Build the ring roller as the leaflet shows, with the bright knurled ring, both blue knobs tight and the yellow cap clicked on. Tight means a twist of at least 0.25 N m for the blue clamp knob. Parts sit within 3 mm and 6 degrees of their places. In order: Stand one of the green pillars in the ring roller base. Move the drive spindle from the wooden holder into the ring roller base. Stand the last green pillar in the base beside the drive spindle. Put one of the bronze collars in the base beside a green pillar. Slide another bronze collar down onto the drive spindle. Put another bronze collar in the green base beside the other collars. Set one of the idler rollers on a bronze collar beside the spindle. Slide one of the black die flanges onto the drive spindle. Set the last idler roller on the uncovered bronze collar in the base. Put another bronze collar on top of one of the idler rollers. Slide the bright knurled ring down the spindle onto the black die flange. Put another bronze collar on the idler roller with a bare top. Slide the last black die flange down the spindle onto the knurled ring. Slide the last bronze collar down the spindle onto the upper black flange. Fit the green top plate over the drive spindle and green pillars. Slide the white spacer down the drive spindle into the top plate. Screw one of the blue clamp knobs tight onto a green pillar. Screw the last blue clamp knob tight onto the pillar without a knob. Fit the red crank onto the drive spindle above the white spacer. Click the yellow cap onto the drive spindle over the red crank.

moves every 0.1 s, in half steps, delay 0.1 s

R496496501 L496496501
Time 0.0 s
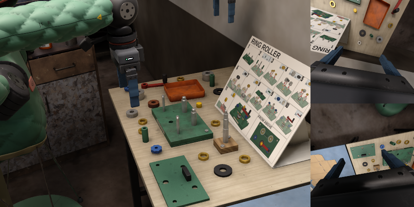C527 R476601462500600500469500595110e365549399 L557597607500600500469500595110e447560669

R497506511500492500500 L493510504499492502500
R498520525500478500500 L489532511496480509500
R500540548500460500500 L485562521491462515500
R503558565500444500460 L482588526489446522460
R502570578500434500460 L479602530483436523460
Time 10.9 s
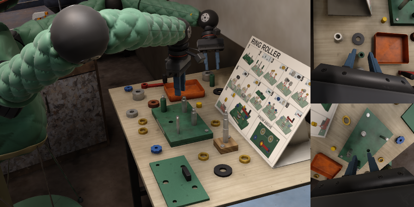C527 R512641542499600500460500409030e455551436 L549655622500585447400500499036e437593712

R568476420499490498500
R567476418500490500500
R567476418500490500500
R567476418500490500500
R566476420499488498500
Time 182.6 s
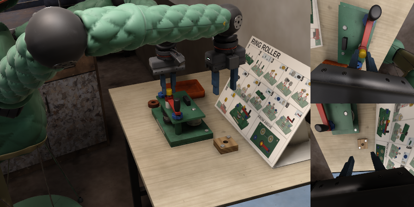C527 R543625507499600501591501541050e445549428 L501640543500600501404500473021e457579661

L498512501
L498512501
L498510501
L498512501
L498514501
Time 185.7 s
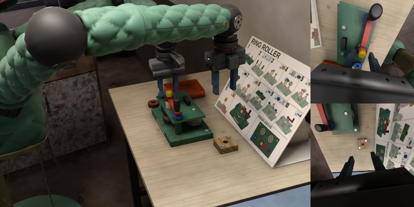C527 R543625507499600501591501541050e445549428 L500642543500600501404500473039e458580661

L498464501
L493436504
L485420512
L469416531
L449428549
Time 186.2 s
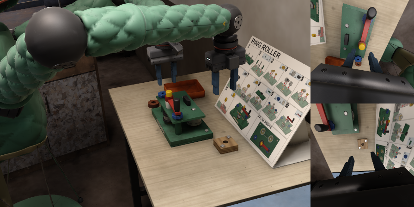C527 R543625507499600501591501541050e445549428 L499629544500600500404500473039e456575662

L436442565
L433452567
L436458565
L442464555e473484553
L456472543
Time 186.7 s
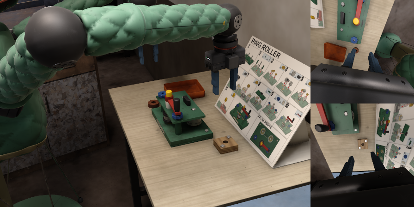C527 R542625508499600501591501541050e445549428 L484616560500600500404500473039e448567679

L468480529
L484490517
L491494506
hold
hold
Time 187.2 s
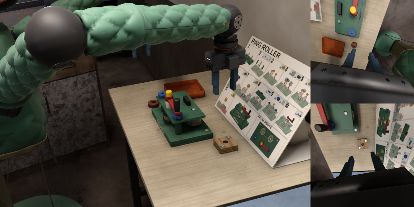C527 R543625507499600501591501541050e445549428 L479613565500600500404500473039e443565686

hold
hold
hold
hold
hold
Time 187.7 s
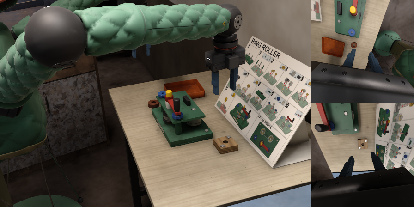C527 R543625507499600501591501542050e445549428 L478613565500600500404500473039e443565686

hold
hold
hold
hold
hold
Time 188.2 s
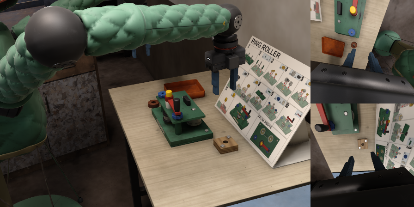C527 R543625507499600501591501542050e445549428 L479613565500600500404500473039e443565686

done
